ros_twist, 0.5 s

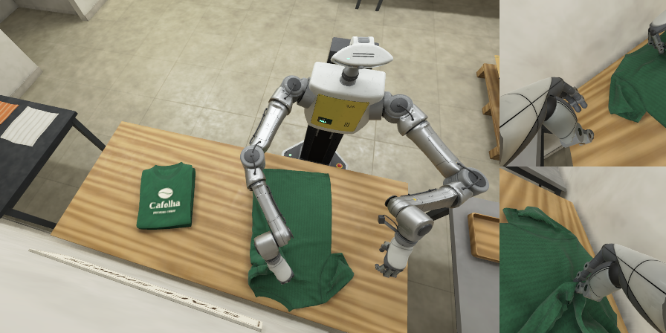R 837 -78 58, -1 0 -100, 63 77 -1, 0, tips 17 43 134, 26 55 136, 3 51 134, -11 50 131. L 702 257 202, -9 0 -100, -100 -2 9, 45, tips 14 -20 134, 25 -81 135, 6 -82 135, -12 -82 131. Base. Camera 939 -128 1220, -42 -18 -89, -28 96 -6

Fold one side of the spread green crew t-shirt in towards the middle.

right_twist: {linear: {x: 0.031, y: 0.035, z: -0.010}, angular: {x: 0.07, y: -0.06, z: -0.13}}
right_gripper: {position: 0.000}
right_thumb: {thumb_x: 0.000, thumb_y: 0.000, thumb_z: 0.000}
right_index: {index_x: 0.000, index_y: 0.000, index_z: 0.000}
right_middle: {middle_x: 0.000, middle_y: 0.000, middle_z: 0.000}
right_ring: {ring_x: 0.000, ring_y: 0.000, ring_z: 0.000}
left_twist: {linear: {x: 0.000, y: 0.000, z: 0.000}, angular: {x: 0.00, y: 0.00, z: 0.00}}
left_gripper: {position: 0.045}
left_thumb: {thumb_x: 0.000, thumb_y: 0.000, thumb_z: 0.000}
left_index: {index_x: 0.000, index_y: 0.000, index_z: 0.000}
left_middle: {middle_x: 0.000, middle_y: 0.000, middle_z: 0.000}
left_ring: {ring_x: 0.000, ring_y: 0.000, ring_z: 0.000}
cmd_vel: {linear: {x: 0.000, y: 0.000}, angular: {z: 0.000}}
